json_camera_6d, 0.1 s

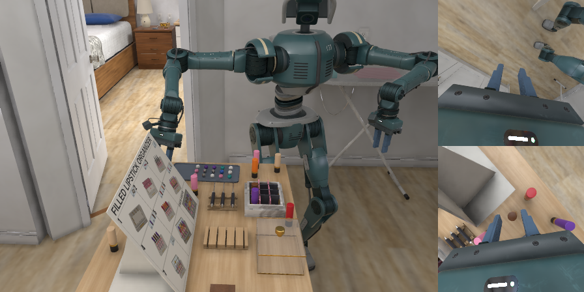R -203 66 1277, -19 98 11, -84 -22 49, 42. L 591 3 1348, 1 89 45, -36 -42 83, 33. Base. Camera 736, -1 -90 -44
{"right": {"position": [-0.203, 0.066, 1.277], "rotation": [-0.506, -0.003, -0.863, -0.841, -0.220, 0.494], "gripper": 0.042}, "left": {"position": [0.591, 0.003, 1.348], "rotation": [-0.933, 0.172, -0.316, -0.359, -0.419, 0.834], "gripper": 0.033}, "base": [0.000, 0.000, 0.000]}

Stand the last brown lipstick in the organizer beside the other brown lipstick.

{"right": {"position": [-0.203, 0.077, 1.283], "rotation": [-0.505, -0.003, -0.863, -0.841, -0.220, 0.494], "gripper": 0.042}, "left": {"position": [0.591, 0.003, 1.348], "rotation": [-0.933, 0.172, -0.316, -0.360, -0.419, 0.834], "gripper": 0.033}, "base": [0.000, 0.000, 0.000]}
